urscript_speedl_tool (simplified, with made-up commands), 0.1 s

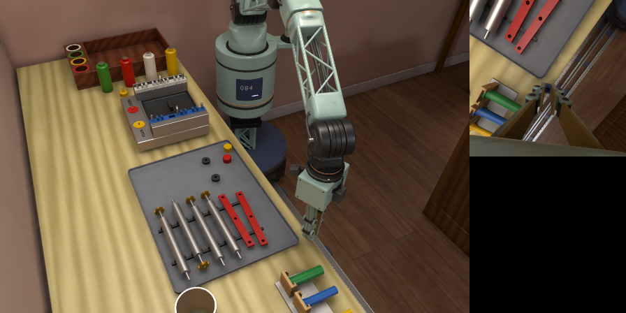R 221 923 684, 0 100 0, 62 0 78, 13. Base. Camera 980, 0 68 73, 100 0 0

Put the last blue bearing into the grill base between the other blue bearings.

speedl(in_tool([0.074, 0.014, -0.180, 0.02, -0.01, -0.09]), a=5)
rq_move(254)
set_base([0.000, 0.000, 0.00])
